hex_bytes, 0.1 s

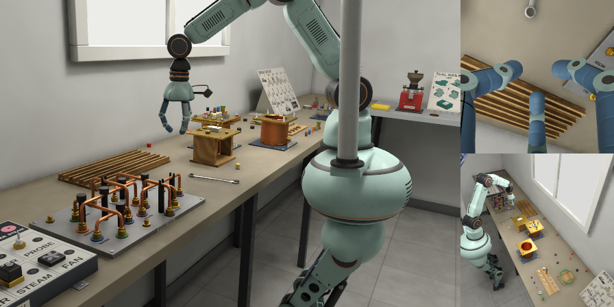R -149 291 1259, 0 100 0, -47 0 -88, 35, tips 0 -25 146, 22 13 146, -22 12 147. Base. Camera 1306, 1 28 96, 100 -5 0

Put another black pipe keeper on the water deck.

7CC6E17BE800800800C1A800800800800800800800800800800800800
